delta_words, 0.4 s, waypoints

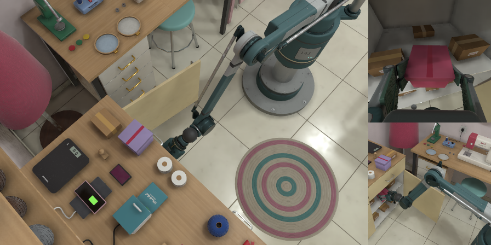R -196 1824 448, -71 56 -43, -52 0 86, 113. Camera 1906, -1 93 37, 100 1 0

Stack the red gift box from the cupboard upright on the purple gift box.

R right 11 up 14 away 15 tipaway 0 close 4
